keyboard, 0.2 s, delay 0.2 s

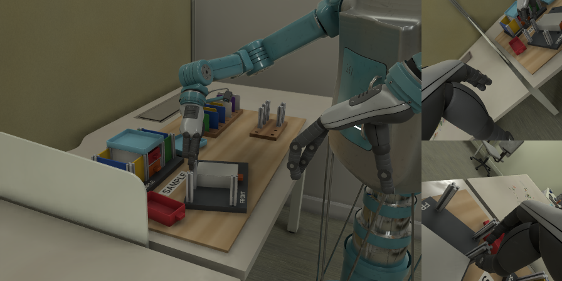R -36 431 850, -2 100 -9, -14 -10 -99, 12, tips 15 28 124, 15 66 125, 7 43 71. L 183 256 469, 0 100 0, 91 0 -40, 96, tips 15 12 123, 21 -106 124, 4 -106 125. Base. Camera 1278, 1 40 92, 100 -2 0

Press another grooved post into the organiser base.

R> d15 r19 w30 q5 x1 middle 0 1 1
